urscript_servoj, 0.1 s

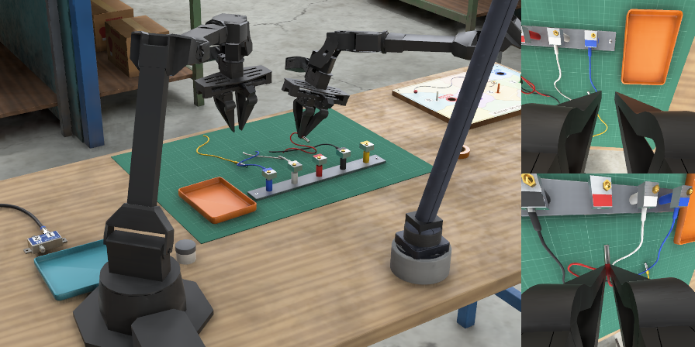R joints 46 48 47 15 70 36, 451 8 69, 1 36 -93, -12 93 35, 4. L joints 40 23 76 0 80 48, 420 167 128, 1 -1 -100, -14 99 -1, 15. Camera -1040 736 818, 82 -35 -45, -39 -92 -1
servoj([0.8055, 0.8367, 0.8122, 0.2599, 1.2305, 0.6274]) # right
rq_move(238) # right
servoj([0.6995, 0.3994, 1.3315, 0.0009, 1.3983, 0.8396]) # left
rq_move(195) # left

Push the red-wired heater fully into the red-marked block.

servoj([0.8234, 0.8435, 0.8166, 0.2630, 1.2655, 0.6310]) # right
rq_move(255) # right
rq_move(196) # left
